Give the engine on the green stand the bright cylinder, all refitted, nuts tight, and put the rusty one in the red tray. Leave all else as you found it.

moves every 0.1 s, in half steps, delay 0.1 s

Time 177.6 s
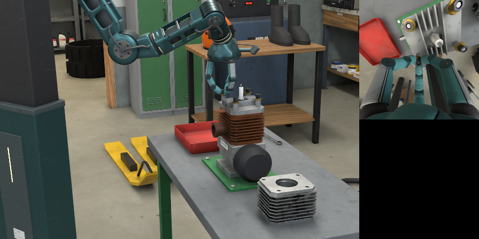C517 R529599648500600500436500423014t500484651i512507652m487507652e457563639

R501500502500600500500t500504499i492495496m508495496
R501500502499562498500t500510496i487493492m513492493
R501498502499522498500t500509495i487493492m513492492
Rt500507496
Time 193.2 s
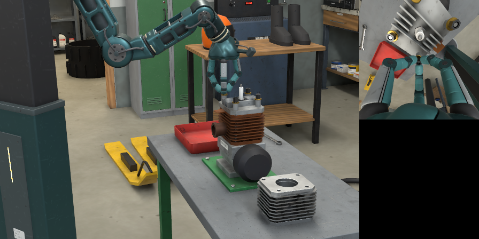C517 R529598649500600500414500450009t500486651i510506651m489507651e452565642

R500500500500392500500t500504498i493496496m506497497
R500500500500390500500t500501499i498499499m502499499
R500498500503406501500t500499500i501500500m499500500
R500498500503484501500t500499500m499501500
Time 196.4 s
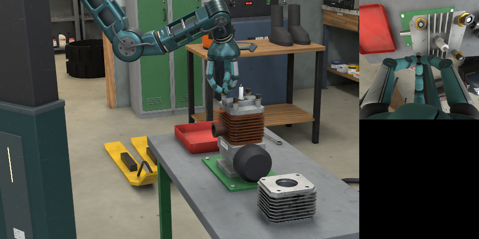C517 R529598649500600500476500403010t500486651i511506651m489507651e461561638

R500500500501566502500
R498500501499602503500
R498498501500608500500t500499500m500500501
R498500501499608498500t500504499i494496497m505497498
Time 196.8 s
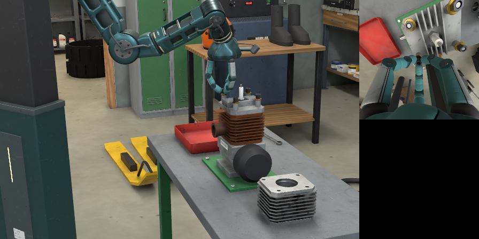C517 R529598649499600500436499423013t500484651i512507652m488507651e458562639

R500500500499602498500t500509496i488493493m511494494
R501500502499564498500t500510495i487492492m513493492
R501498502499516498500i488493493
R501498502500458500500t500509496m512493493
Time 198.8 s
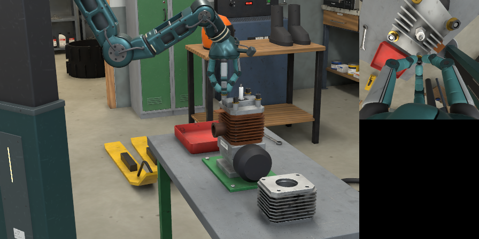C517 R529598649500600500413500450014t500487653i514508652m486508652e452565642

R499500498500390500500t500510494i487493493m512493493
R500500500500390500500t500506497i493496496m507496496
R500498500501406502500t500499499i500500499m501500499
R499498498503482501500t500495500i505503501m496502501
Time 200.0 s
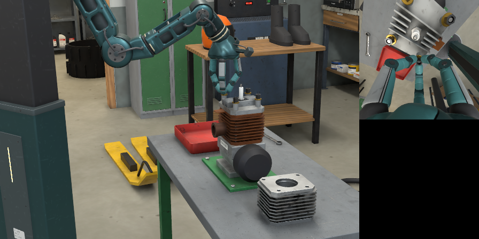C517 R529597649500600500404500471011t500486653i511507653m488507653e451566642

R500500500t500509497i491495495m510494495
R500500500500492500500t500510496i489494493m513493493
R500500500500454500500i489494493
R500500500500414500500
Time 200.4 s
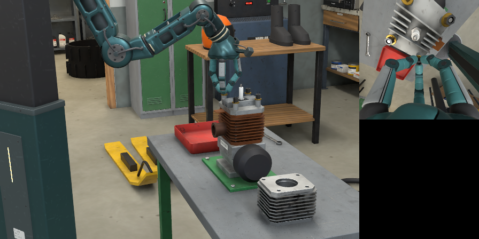C517 R529598649500600500406500465008t500488652i510506652m489507653e451566643

R500500500500396500500t500510495i488493493m513493493
R499500498500392500500t500508496i490495494m510494494
R499500498500390500500t500503499i497498498m503498498
R500500500500406500500t500499500i501500500m499500500
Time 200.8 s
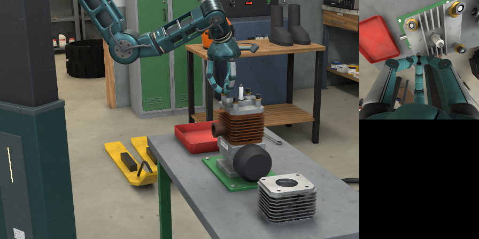C517 R529598649501600500458500409008t500487652i510506652m489507653e458562639

R499500498501484502500t500499500i501501500m499501500
R499500498501564502500t500498500i501501500m499501500
R497500499500602500500t500498500i502501500m498501500
R498500501500610500500t500501500i498499500m503498500
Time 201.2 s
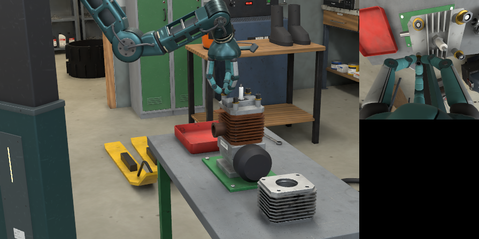C517 R529598648500600500454500411013t500485653i512507652m487508653e460561638

R500500500500608500500i496497500m505497500
R501500502499600498500t500502499
R501500502499562498500t500505498i497498498m505497497
R501500502500514500500t500509496i492495494m510494493
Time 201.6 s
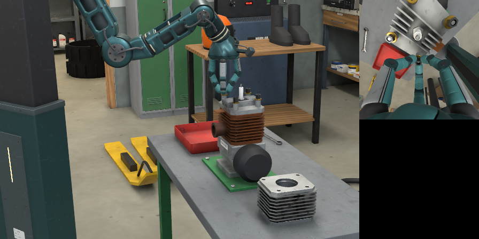C517 R529598649500600500405500468011t500485653i511506653m488507654e452565642

R500500500500458500500t500511494i487493491m514492490
R500498500500414500500t500510495
R500498500500394500500t500508496i490494494m511494493
R500498500500390500500t500506497i492495495m509495495
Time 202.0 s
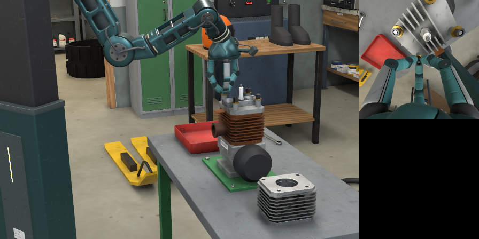C517 R529598649500600500425500434008t500487652i510506652m489506652e453565641

R500498500500392500500t500502499i497498498m503498498
R500498500502406499500t500499500i501500500m499500500
R500498500502482499500t500499500
R500498500500566500500t500498500i501501500m499501500
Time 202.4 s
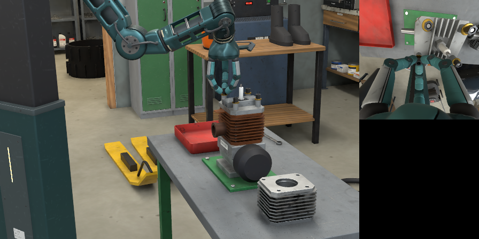C517 R529598649500600500485500401011t500486652i511506652m488507653e463559637

R497498499498604501500t500498500i502501500m499501500
R498498501500608500500t500500501i498499500m501500499
R498500501500608500500i496498500m501500500
R500502500500600500500t500501500i498499500
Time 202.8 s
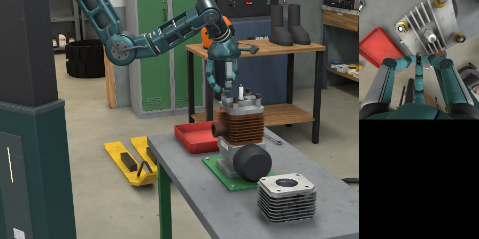C517 R529597649500600500422500438014t500484653i512507653m487508652e455564640

R503500501501562497500t500505497i496498497m506497497
R501500502499516498500t500509495i491495494m511493494
R498500501498458501500t500509495i488493492m513492492
R500498500500412500500t500506497i491495495m510494495
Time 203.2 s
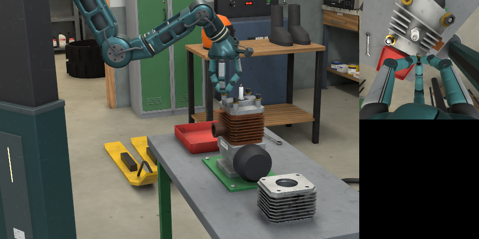C517 R529598649500600500406500466009t500487651i510506652m489507652e451566642

R500498500500394500500t500507497
R500498500500392500500t500505498i493496496m508496496
R500498500501392502500t500502499i497498498m503498498
R500498500503406501500t500499500i501500500m500500499
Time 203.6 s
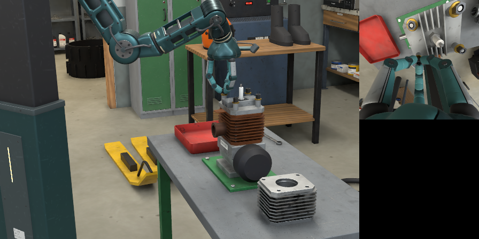C517 R529598649500600499458499409009t500487652i510506652m489507652e458562639

R500500500502482499500t500499500m499501500
R500500500500566500500t500498500i501501500m499501500
R497498499500602500500t500498500i502501500m499501500
R498498501500608500500t500499501i499499501
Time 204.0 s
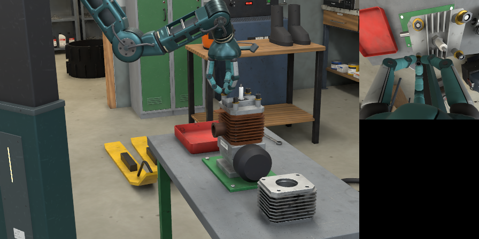C517 R529598649500600500453500412013t500484652i512507652m487508652e460561638

R498500501500608500500t500499501i497498501
R501502502499602498500i496498500
R501500502499562498500t500503499i497498498m502499499
R501498502500514500500t500507497i492495495m508495496
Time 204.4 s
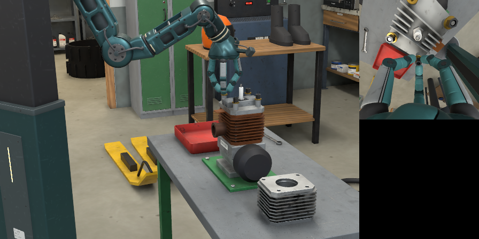C517 R529597648500600500405500468014t500483653i511506653m486508652e452565642

R498500501500458500500t500511495i487492491m513492493
R498500501500414500500
R500500500500394500500t500506497i490494494m508496496
R500500500500392500500t500505498i492495496m506496497
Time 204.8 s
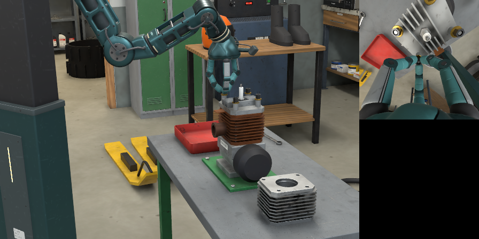C517 R529598649500600500425500434008t500487651i510506652m489506651e454565641

R500498500500392500500t500502499i497498499m502499499
R500498500500406500500t500499500i501500500m499500500
R500500500500482500500t500499500
R500500500500566500500t500498500i501501500m499501500
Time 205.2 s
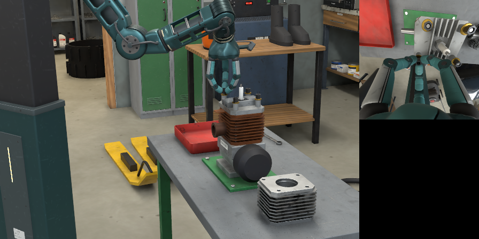C517 R529597649500600500485500401011t500486652i511506653m487507652e463559638

R497500499500602500500t500498500i502501500
R497498499500608500500t500499501i498499500m498501501
R498500501500608500500t500499501i495497500
R501500502501602497500
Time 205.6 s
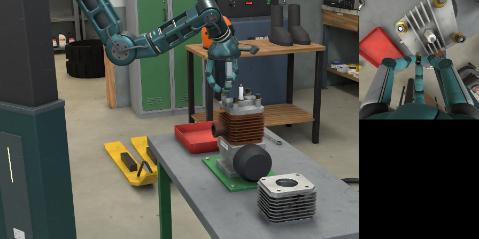C517 R529597648499600500422499438014t500483652i511507653m486508652e456564640

R502500503501564497500t500501500i498499499m501500500
R501500502500514500500t500506497i493496495m507496496
R498500501498458501500t500510495i488493491m512493493
R499500503500414500500t500511495i485491490m514492492
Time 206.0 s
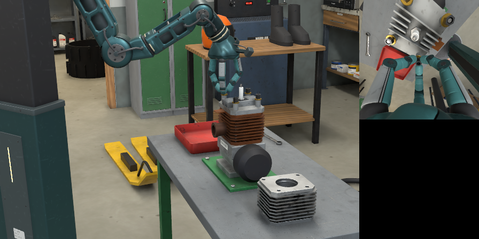C517 R529597648500600500406500465010t500486651i509505652m488507651e451566642

R501500502500394500500t500508497i488493493m510494495
R500498500500390500500t500506497i490494494m508496496
R498498501500390500500t500502499i497498498m503498499
R498498501501406502500t500499500i501500500m499500500
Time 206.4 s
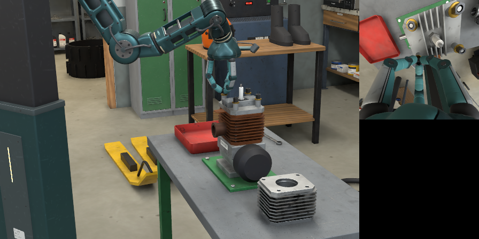C517 R529598648500600499459500409009t500486651i509505652m488507651e458562639

R498498501501484502500t500498500m499501500
R498500501500566500500t500498500i501500500m498501500
R497500499500602500500i501500499
R498498501502608499500t500501501i499500500m500500501
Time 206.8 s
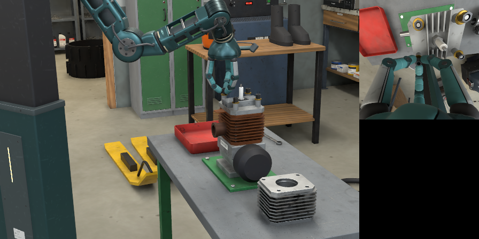C517 R529598649499600500454499411013t500484651i511507653m487508651e460561638

R500500500499610498500t500498501i499500500m502499501
R501500502499602498500
R503498501499562498500m504498501
R503498501499522498500m504498500
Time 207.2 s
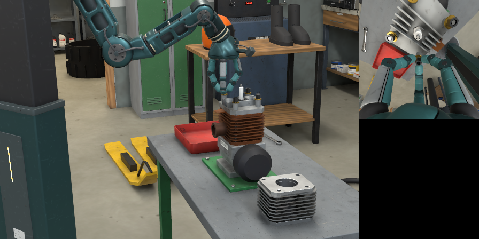C517 R529597649500600500406500467014t500482653i512507653m488507652e452565642

R500500500t500501500i498499499m501499499
Rt500506498i492495496m507496496
Rt500510495i487492492m512493492
Rt500511494i484491490m515491490
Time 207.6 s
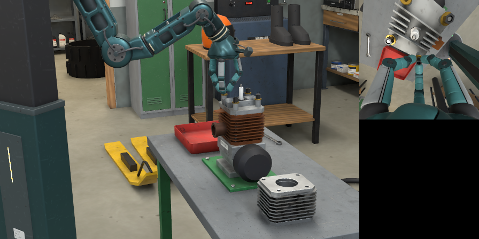C517 R529597649500600500404500471010t500485652i510506652m489506652e451566643

Rt500508496
Rm514492491
R502496499500494500500
R502496499500460500500
R502496499500420500500
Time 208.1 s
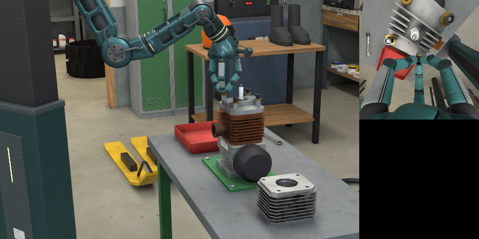C517 R529597649500600500405500469008t500487651i510506652m489506652e451566643

R502496499500402500500
R500496500502404499500
R500494500502426499500
R500492500500454500500
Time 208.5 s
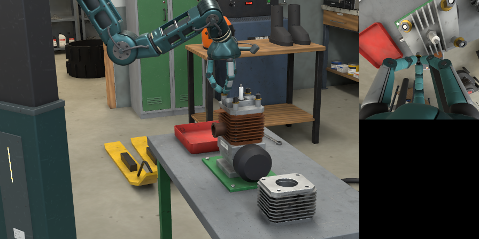C517 R529597649500600500443500418008t500486651i510506652m490506652e457563639

R500494500501478502500
R500494500
hold
R498498501500500500500
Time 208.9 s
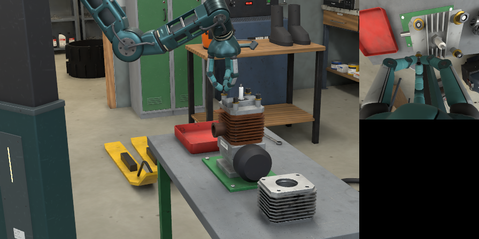C517 R529596649500600500463500407008t500486651i510506652m490506652e461561638

hold
hold
R500488500
R496478500500502500500
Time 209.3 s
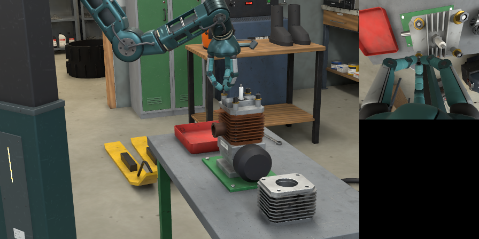C517 R529595649500600500463500407008t500486651i510506652m490506652e461561638

R475484501501506497500
R454502501501510495500
R441534502501512495500
R437560502501514495500
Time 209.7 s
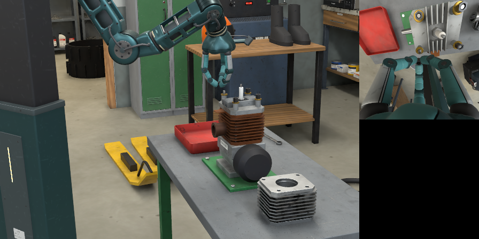C517 R524593649502600501459502409008t500486651i510506652m490506652e456563638

R438576504501514495500
R442580504502514496500
R446582504501512497500
R451584503501512497500
